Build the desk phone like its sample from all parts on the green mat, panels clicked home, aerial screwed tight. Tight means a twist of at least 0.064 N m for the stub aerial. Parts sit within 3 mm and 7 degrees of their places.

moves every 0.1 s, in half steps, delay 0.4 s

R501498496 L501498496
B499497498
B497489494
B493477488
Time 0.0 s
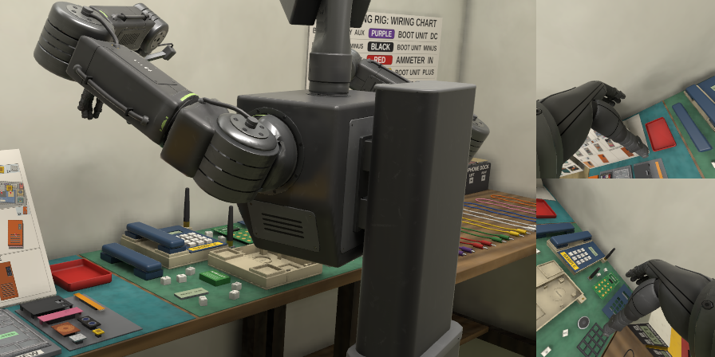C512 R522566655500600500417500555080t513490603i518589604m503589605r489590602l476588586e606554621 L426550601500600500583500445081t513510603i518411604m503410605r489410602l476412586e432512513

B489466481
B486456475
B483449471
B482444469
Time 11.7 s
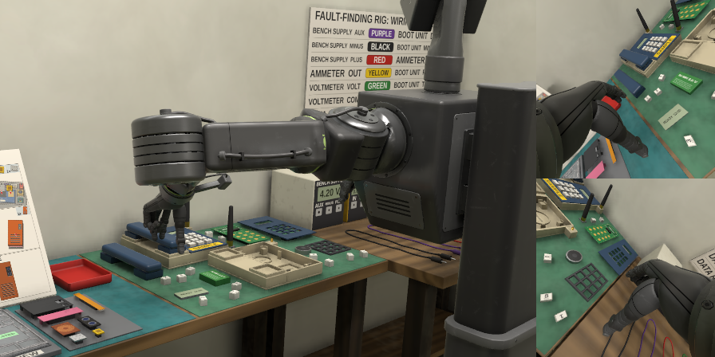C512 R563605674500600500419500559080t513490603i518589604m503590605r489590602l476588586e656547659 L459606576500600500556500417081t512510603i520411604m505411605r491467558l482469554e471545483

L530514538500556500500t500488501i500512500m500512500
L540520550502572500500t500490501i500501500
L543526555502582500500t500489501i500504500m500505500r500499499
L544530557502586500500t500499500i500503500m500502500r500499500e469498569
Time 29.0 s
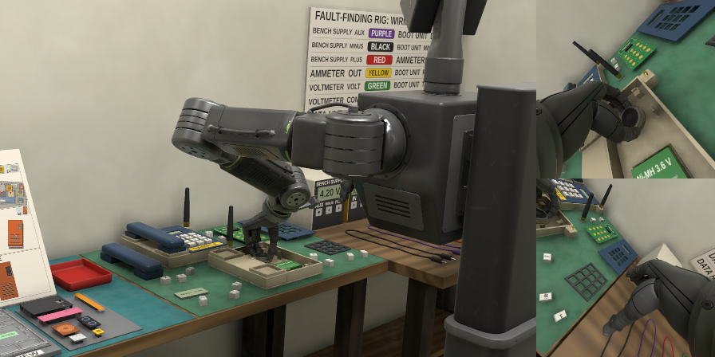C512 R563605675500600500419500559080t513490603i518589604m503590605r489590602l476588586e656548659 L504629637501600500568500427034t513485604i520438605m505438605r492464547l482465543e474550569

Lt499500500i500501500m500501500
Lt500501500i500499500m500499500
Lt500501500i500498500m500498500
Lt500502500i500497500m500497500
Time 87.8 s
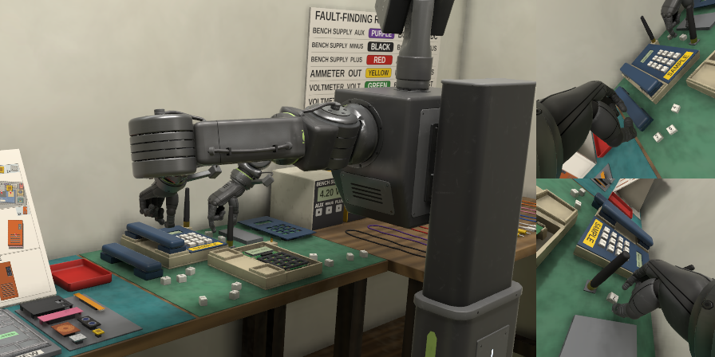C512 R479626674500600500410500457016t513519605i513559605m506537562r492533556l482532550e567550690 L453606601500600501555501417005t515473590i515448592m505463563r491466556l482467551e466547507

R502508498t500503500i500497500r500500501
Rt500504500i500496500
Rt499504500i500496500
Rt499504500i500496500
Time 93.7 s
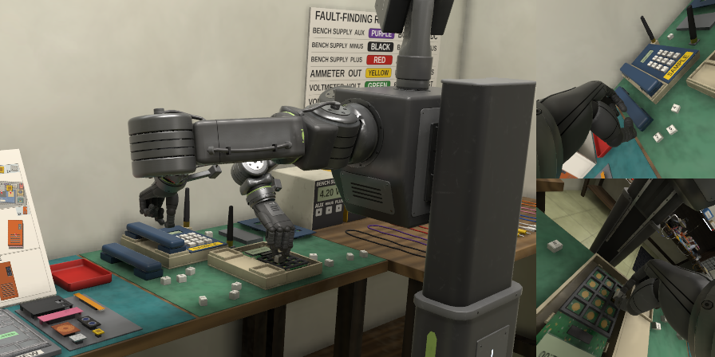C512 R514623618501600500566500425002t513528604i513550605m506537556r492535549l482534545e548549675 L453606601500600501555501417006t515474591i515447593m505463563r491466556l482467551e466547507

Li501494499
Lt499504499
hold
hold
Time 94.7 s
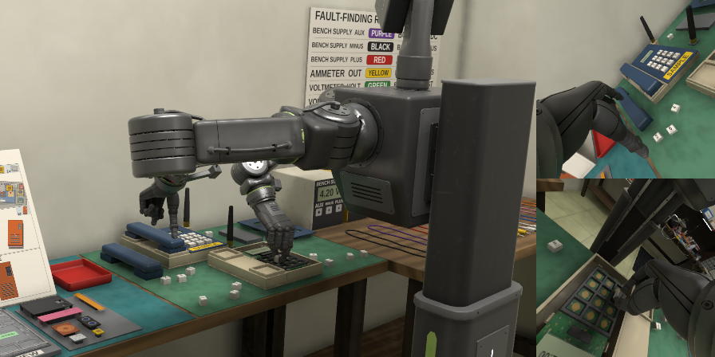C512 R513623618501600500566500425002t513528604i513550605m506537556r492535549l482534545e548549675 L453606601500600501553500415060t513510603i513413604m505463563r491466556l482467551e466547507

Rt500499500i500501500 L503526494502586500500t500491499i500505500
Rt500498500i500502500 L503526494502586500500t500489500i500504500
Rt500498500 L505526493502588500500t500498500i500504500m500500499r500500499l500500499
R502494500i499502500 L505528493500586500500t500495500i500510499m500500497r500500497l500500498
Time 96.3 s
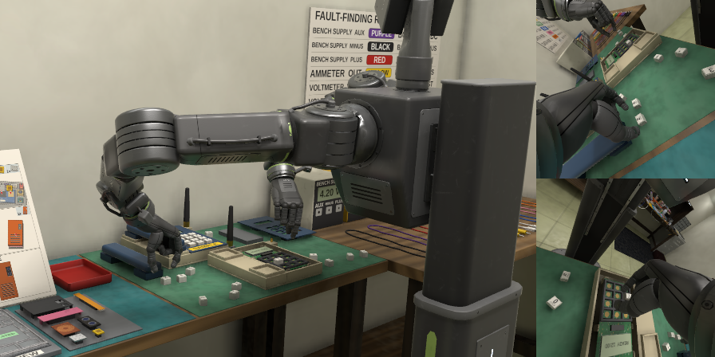C512 R521613633499600501523501403008t513525604i513555605m506535561r492534555l482532549e569539691 L454625598500600500427500431021t513484604i513438605m505463562r491466556l482467550e458549522

R548474582500588500500e645504509
R548474582500586500500e644518500
R546474582500586500500e642530492
R545474584500586500500e632538482
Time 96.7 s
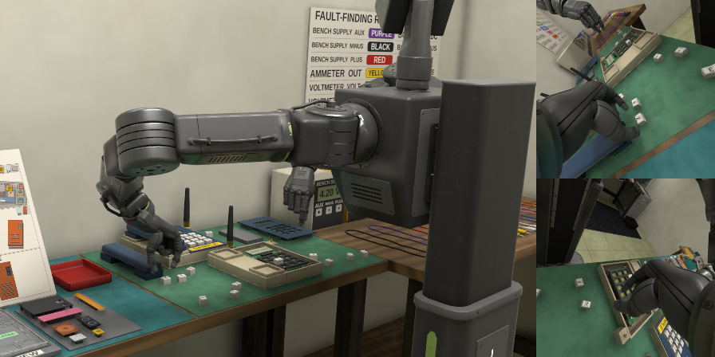C512 R528609646499600500473500404008t513525604i513555605m505536562r492534555l482532550e592532697 L454625598500600500427500431021t513484604i513438605m505463562r491466556l482467550e458549522

R545474584500588500500
R547474584500588500500e612532466
R547474584500588500500e598532463
R547474584500588500500
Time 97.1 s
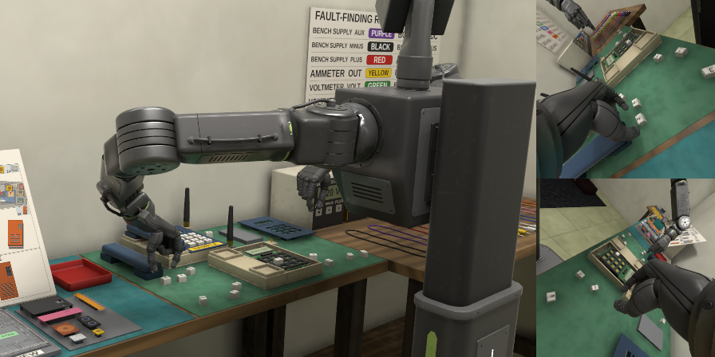C512 R535605660499600500430500429008t513525604i513555605m505536562r492534555l482532550e616534698 L454625598500600500427500431021t513484604i513438605m505463562r491466556l482467550e458548522

R547474584500588498500
R547474584500588498500
R545472584500588498500
R544474581502586500500
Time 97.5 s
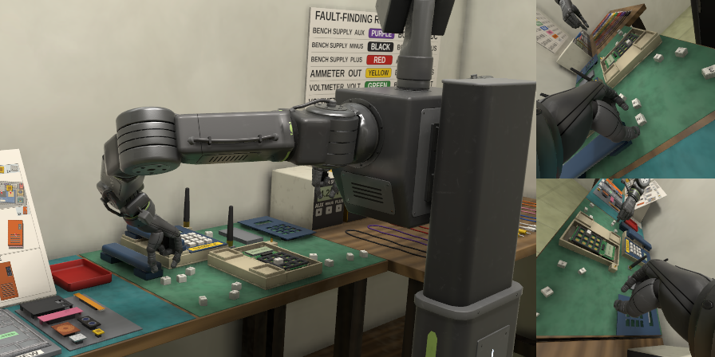C512 R543600674499600500404499471008t513525604i513555605m505536562r492534555l482532550e636540693 L454625598500600500427500431021t513484604i513438605m505463562r491466556l482467550e458549522

R539476572502576500500
R532482559502562500500
R521488539500540498500
hold
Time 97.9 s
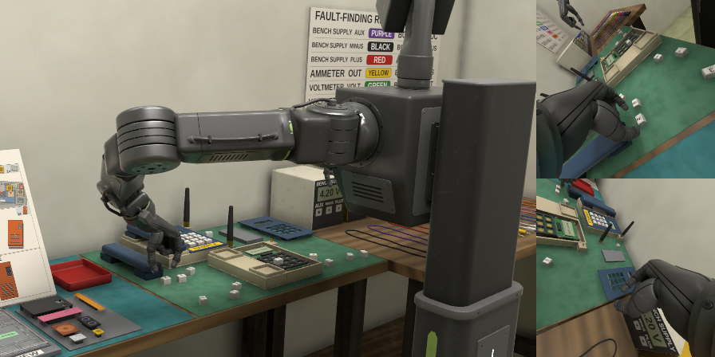C512 R550596688499600499402500521008t513525604i513555605m505536562r492534555l482532550e648544687 L454625598500600500427500431021t513484604i513438605m505463562r491466556l482467550e458548522

hold
R502498498502502498500
hold
hold
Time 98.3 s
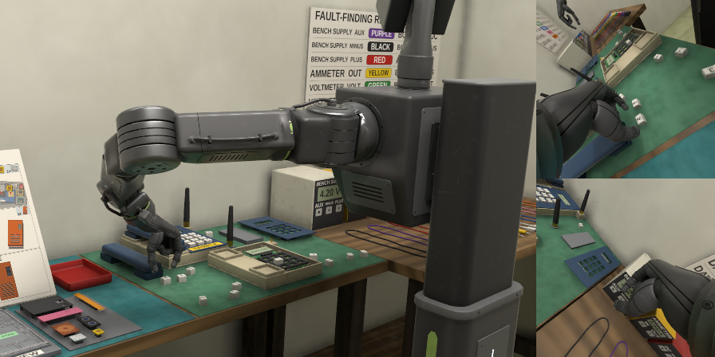C512 R555593699499600500417499556008t513525604i513555605m505536562r492534555l482532550e651545685 L454625598500600500427500431021t513484604i513438605m505463562r491466556l482467550e458548522

hold
L505512495502504500500t500496500i500504500
L508522491502506500500
L510532490
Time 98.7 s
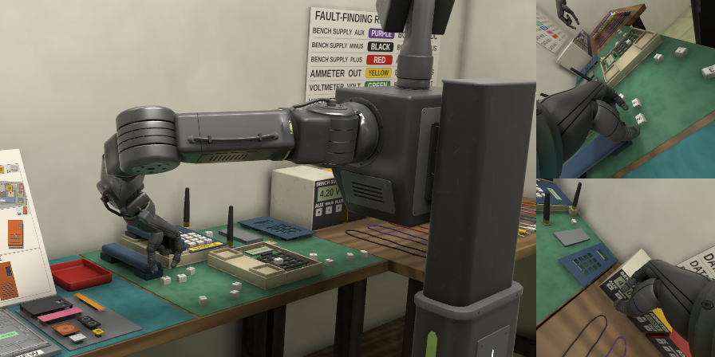C512 R556593700500600500419499559008t513525604i513555605m505536562r492534555l482532550e651545685 L454625598500600500427500431021t513484604i513438605m505463562r491466556l482467550e458548522

L507530493500504500500t500496500i500502500m500500499r500500499l500500499
L503522496t499499500i499500500m499500500r500501500l501500500
Lt499496500i499503500m500500501r500501500
Lt500496500i500503500m500500501r500500501
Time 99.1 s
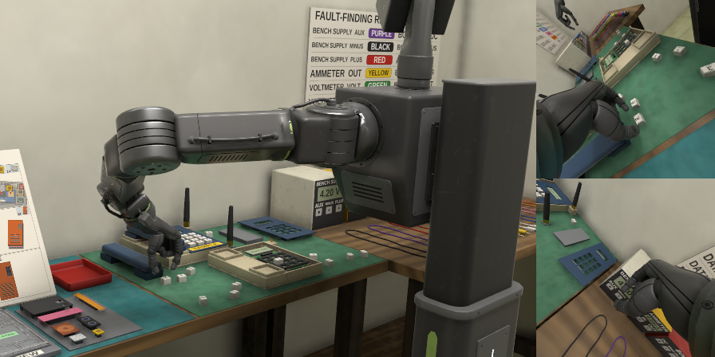C512 R556593700500600501419499559008t513525604i513555605m505536562r492534555l482532550e651545685 L455627598500600500426500432017t513481604i513440605m505463562r491466556l482467550e458549522

Lt500496500i500504500r500499500
L502498498t500496500i500504500
Lt500496500i500504500
Lt500496500i500504500
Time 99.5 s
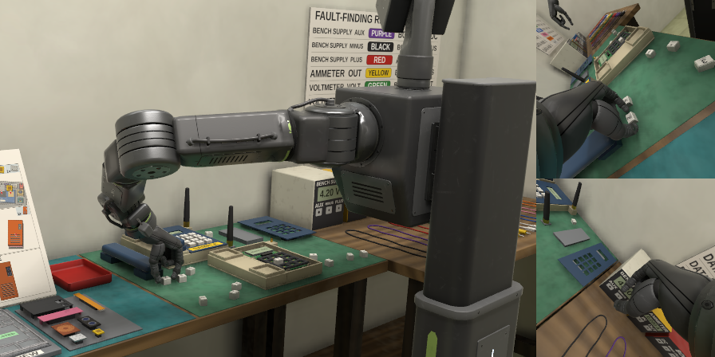C512 R556593700500600501419499559008t513525604i513555605m505536562r492534555l482532550e651545685 L455631597500600500425500434013t513478604i512442605m505464562r492467556l482467550e457550523

L502496498t500499500i500501500
L502480498t500495498i501505498m500500498r500500498l500500498
L506460501m500500497
L528440515t500493498i501507498r500500497l500500498
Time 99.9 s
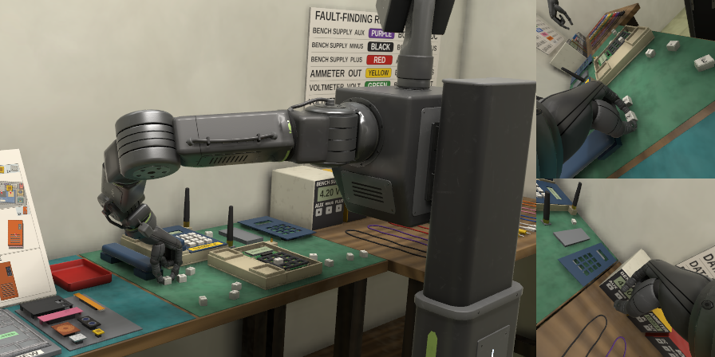C512 R556593700500600501419499559008t513525604i513555605m505536562r492534555l482532550e651545685 L455631597500600500425500434007t513474605i513446605m505464563r492466556l483467550e457550523

L557436533500498500500i501506499m500500497l500500498
L590452551t501493499r500500498
Re498502502 L616474564500496500500m500500497r500500498l500500498e486486540
L631490573e480484565
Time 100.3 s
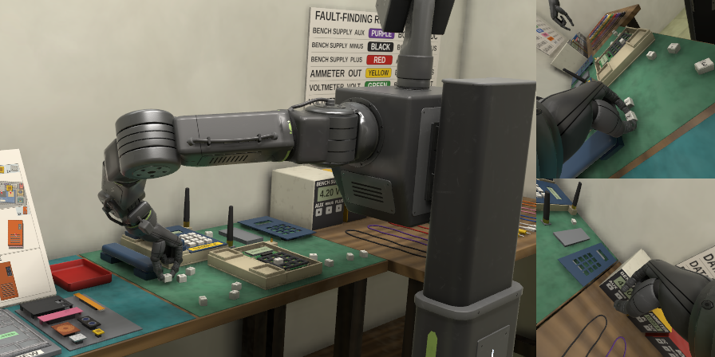C512 R556593700500600501419499559008t513525604i513555605m505536562r492534555l482532550e651545685 L455628597500600500425500434005t513473604i513447605m505463561r492466554l482467549e458550522

R500500500 L636496576500496500500
L636498576m500500499r500499499l500499499
L636498576502496498500e481490612
L635498574e488494622
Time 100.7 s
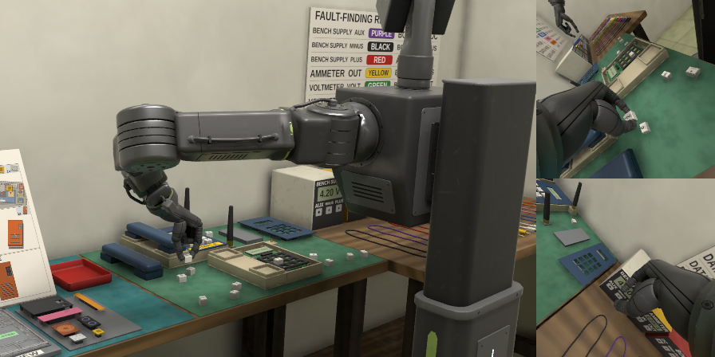C512 R556593700500600501419499559008t513525604i513555605m505536562r492534555l482532550e651545685 L467620604499600500426499433005t513473605i513447605m505463558r492466552l482467547e457547523

L629498571e493496623
L609502559502498498500e500500610
L583506546e506506591
L552516526e506514558
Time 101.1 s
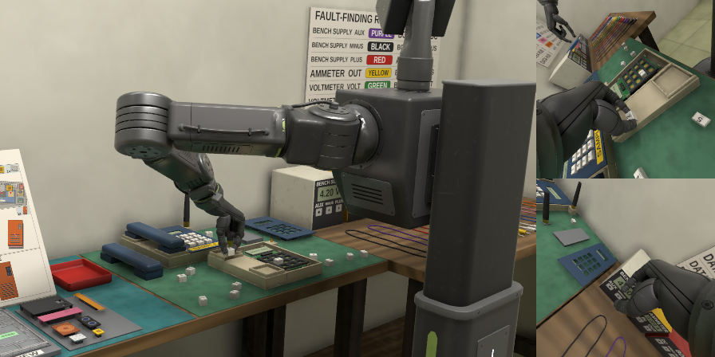C512 R556593700500600501419499559008t513525604i513555605m505536562r492534555l482532550e651545685 L489620617499600499427498431005t513472605i513447605m505463556r492465550l482466545e453544539

L528522511e504512535
L512518502e503514517
L504512499e501504508
Le500502502
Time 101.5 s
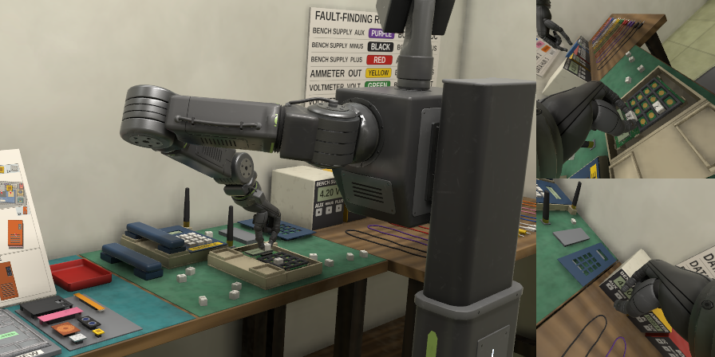C512 R556593700500600501419499559008t513525604i513555605m505536562r492534555l482532550e651545685 L507620628499600500428499430005t513472605i513447605m505463556r492465550l482466545e453544558

hold
hold
hold
hold
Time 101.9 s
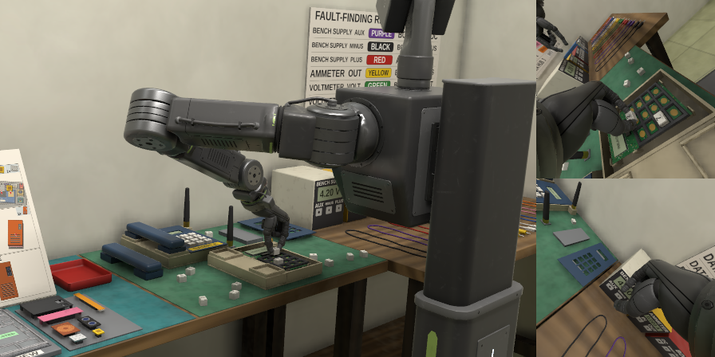C512 R556593700500600501419499559008t513525604i513555605m505536562r492534555l482532550e651545685 L511623630500600500428500430005t513472605i513447605m505463556r492465550l482466545e453546562

hold
hold
L498498498
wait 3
L499500496500498500500
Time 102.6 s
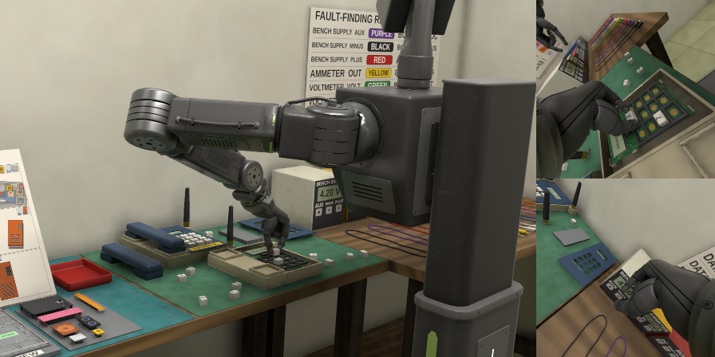C512 R556593700500600501419499559008t513525604i513555605m505536562r492534555l482532550e651545685 L511623630500600500428500430005t513472605i513447605m505463556r492465550l482466545e453546562

L497502495
L499506496
L498510498t501495499i500505499
L500508498t500498500i500502500
Lt500501500i500499500
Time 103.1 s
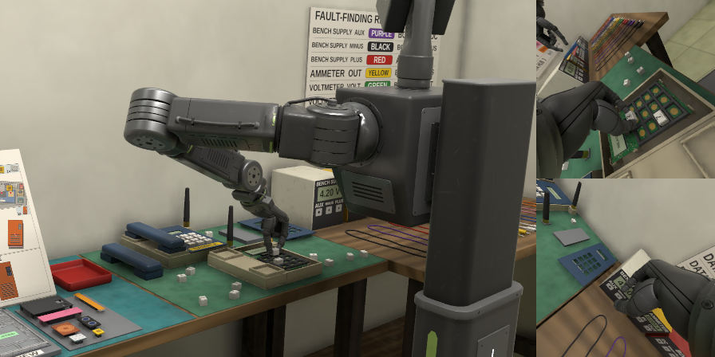C512 R556593700500600501419499559008t513525604i513555605m505536562r492534555l482532550e651545685 L511623630500600500428500430005t513472605i513447605m505463556r492465550l482466545e453545562

Lt500501500i500499500
Lt500502500i500498500
Lt500502500i500498500
Lt500503500i500497500
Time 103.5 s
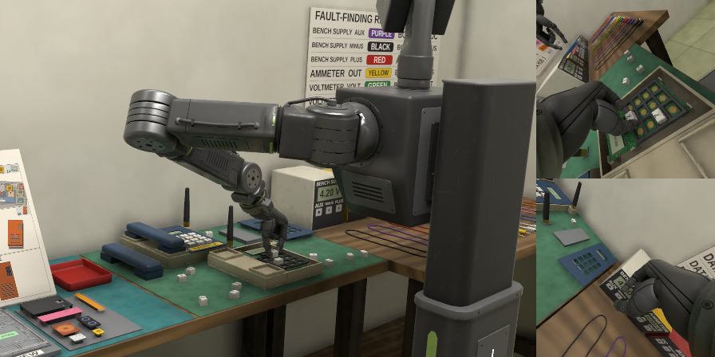C512 R556593700500600501419499559008t513525604i513555605m505536562r492534555l482532550e651545685 L510625630500600500429500430005t513473605i513447606m505463556r492465550l482466545e453546562

Lt500503500i500499500m500500502r500500502l500500501
Lm500501503
Lm500501503l500500501
Lm500501503r500500502l500500501
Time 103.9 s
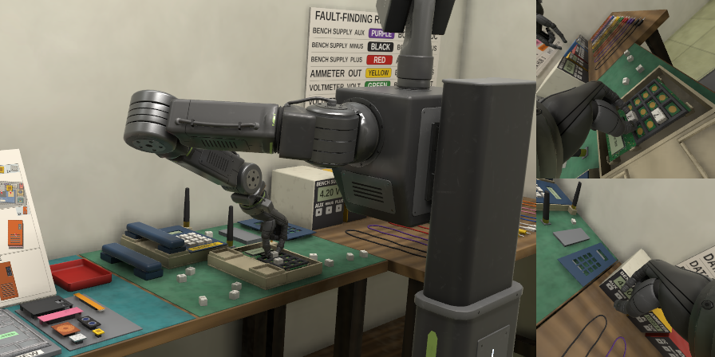C512 R556593700500600501419499559008t513525604i513555605m505536562r492534555l482532550e651545685 L510625630500600500429500430009t513475605i513444606m505463556r492465550l482466545e453546562

Lm500500502l500500501
L501496496m500500502r500500502l500500501
L496482487500498498500l500500501
L489468472500496498500m500499501r500500501l500500501
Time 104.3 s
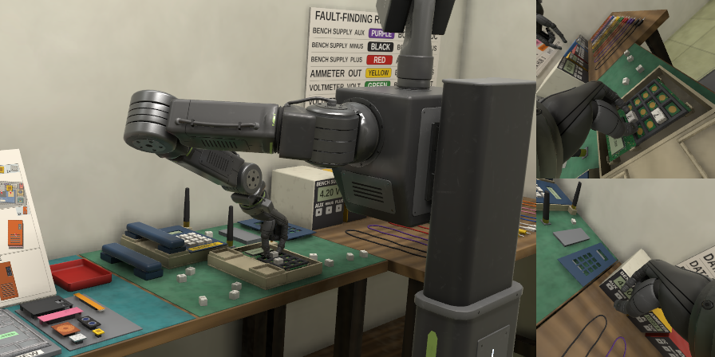C512 R556593700500600501419499559008t513525604i513555605m505536562r492534555l482532550e651545685 L510625630500600500429500430012t513478605i513443606m505464559r492465552l482466546e453546562

L473470438500492500500m500499501l500500501
L459480403500488500500t500501500i499499500r500501501l501501502e499506365
L448492374500486500500t500506500i499494500l501501502e511524321
L443498359498484500500e534534295
L440500353498484500500t500505499
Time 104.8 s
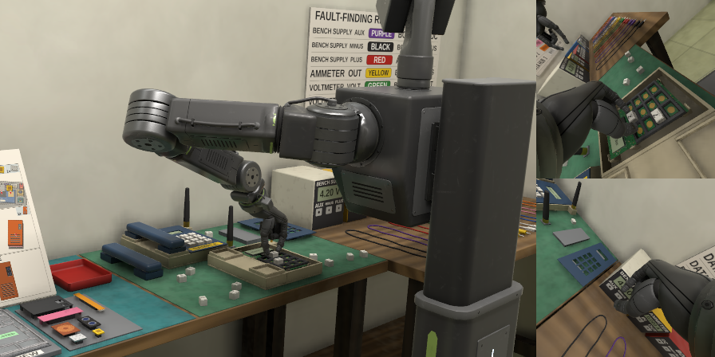C512 R556593700500600501419499559008t513525604i513555605m505536562r492534555l482532550e651545685 L510623628500600500430500429012t513478605i513443606m505464561r492465554l481466548e453545559

L442502353498482500500
L444502363498484500500
L451508379498486500500
L465522412
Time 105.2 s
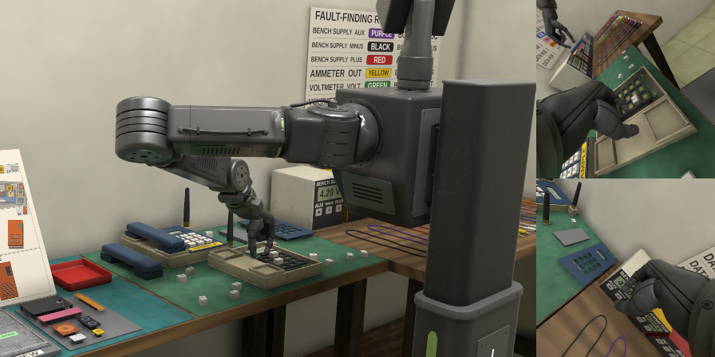C512 R556593700500600501419499559008t513525604i513555605m505536562r492534555l482532550e651545685 L502620611500600501435501424018t512482605i512439606m505464562r492466555l482467550e454547533

L480534445498494502500
L491532474
hold
L499506496498500500500
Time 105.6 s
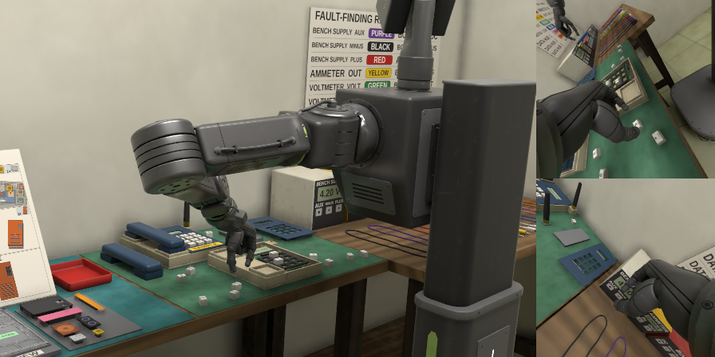C512 R556593700500600501419499559008t513525604i513555605m505536562r492534555l482532550e651545685 L493620588500600501443501418021t512484604i512437606m505464562r492466555l482467550e470551501

hold
hold
hold
hold
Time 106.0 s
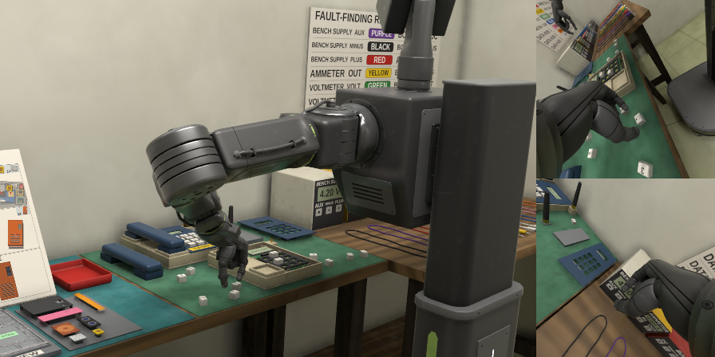C512 R556593700500600501419499559008t513525604i513555605m505536562r492534555l482532550e651545685 L490625582500600500445500416022t512484604i512437606m505464562r492466555l482467550e475552496

Re500490500 L506510501t500495500i500505499e487486514
L512522500502502502500i501507499
L512530500t500499500i500503500
L508532499t500499500i500501500
L504520499500500500500t501495499i501505499m500500499r500500499l500500499
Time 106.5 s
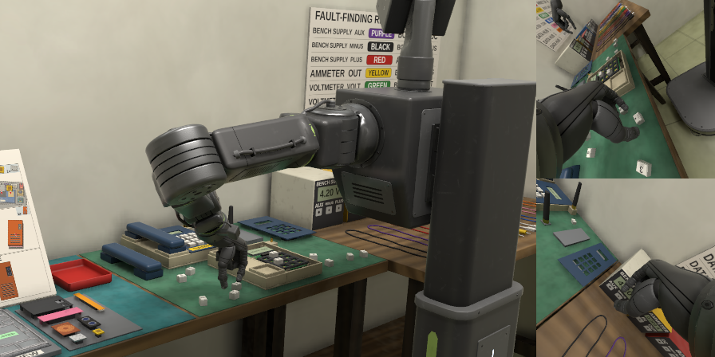C512 R556593700500600501419499559008t513525604i513555605m505536562r492534555l482532550e651545685 L490625581500600500445500417022t512484604i512437606m505464562r492466555l482467550e475552496

L502510498t501500500i500501500m500500501r499500500l500500501
Lt500496499i500505499m500500499r500500499l500500499
R502498498 Lt500500501i500500501m500500501r500500501l500500501
Lt500497501i500503501
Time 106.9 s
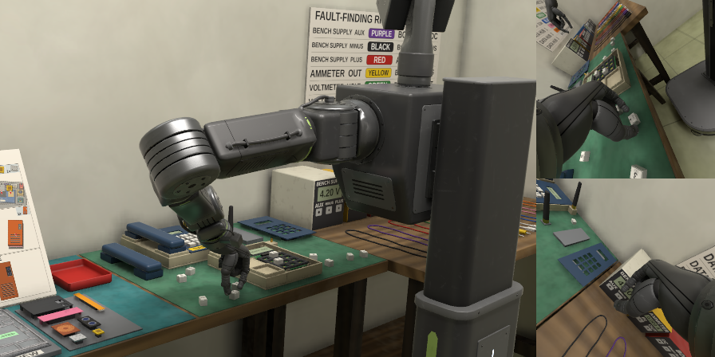C512 R556593700500600501419499559008t513525604i513555605m505536562r492534555l482532550e651544686 L491629582500600500444500417016t512481604i513442605m505464562r492466555l482467550e472550499

Li500503501
Lt500495500i500506500
Lt500495500i501507500
Lt500499499i501503499
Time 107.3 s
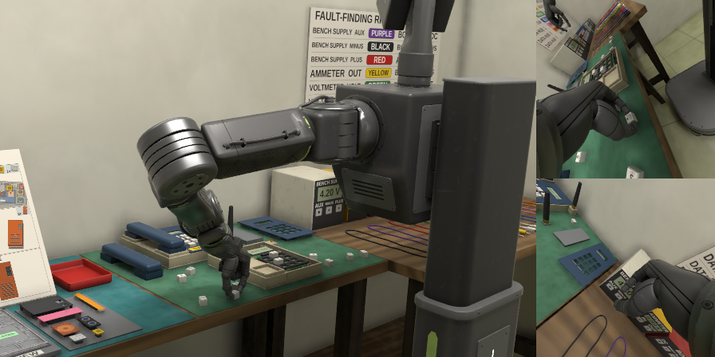C512 R556593700500600501419499559008t513525604i513555605m505536562r492534555l482532550e651544685 L491631582500600500444500417010t513478604i513446605m506464562r492466555l482467550e472550500

Lt500494498i501507497m500500499r500500499l500500499
Lt500493498i501507497m500500497r500500497l501500498
L500496498
L500482498m500500497l501500498
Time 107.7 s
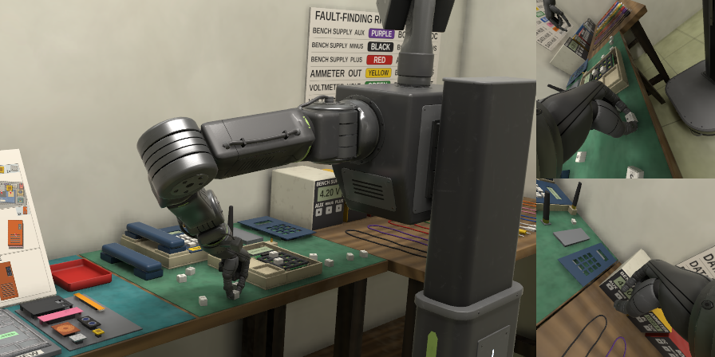C512 R556593700500600501419499559008t513525604i513555605m505536562r492534555l482532550e651544685 L491631582500600500444500417007t513475605i513449606m506464563r492466556l482467551e472550500

L502462502t501493498m500500497r500500498l500500498
L503436515r500500498l500500498
L506420536500504500500
L511434571500510500500m500499498r500499498l500499498
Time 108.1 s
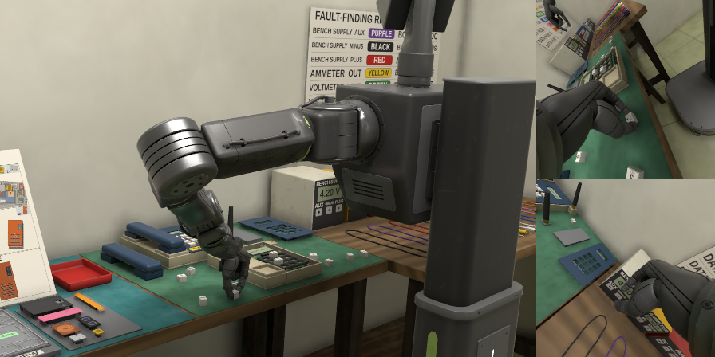C512 R556593700500600501419499559008t513525604i513555605m505536562r492534555l482532550e651544685 L491631582500600500444500417006t513475604i513450605m506464560r492466554l482467549e472550500

L519460605500514500500
L540484623500518500500
L563494623500518500500
L591498602502518500500
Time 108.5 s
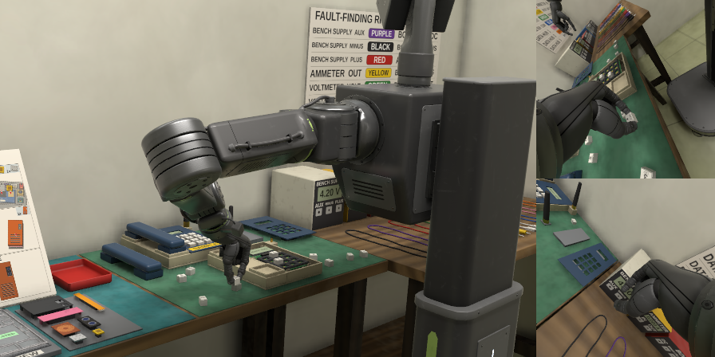C512 R556593700500600501419499559008t513525604i513555605m505536562r492534555l482532550e651544685 L491622584500600500444500417006t513475604i513450605m506463557r492467552l482467547e473550498

L607498579502518500500
L606502554504516499500
L589506537502512498500
L561516522
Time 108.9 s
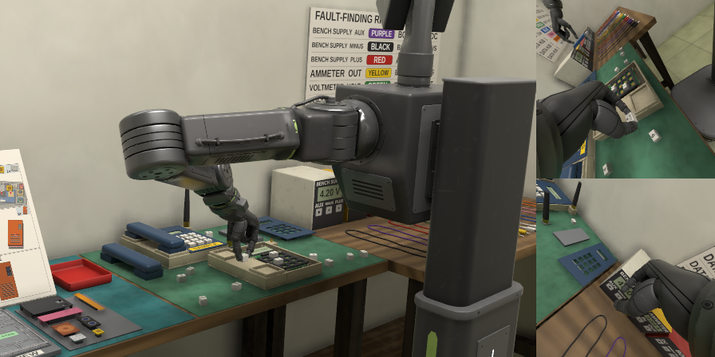C512 R556593700500600501419500559008t513525604i513555605m505536562r492534555l482532550e651544686 L496617602500600499437499423007t513475604i513450605m506462556r492466550l482466545e459549519

L537524511
L516528503
L506528499
L503520496
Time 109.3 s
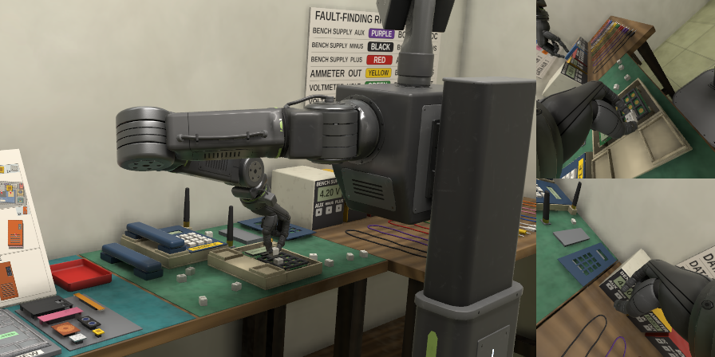C512 R556593700500600501419499559008t513525604i513555605m505536562r492534555l482532550e651544685 L512618613499600499430499429007t513475604i513450605m506462556r492466550l482466545e453551541

hold
hold
L500500498
Lt502493499r500499499
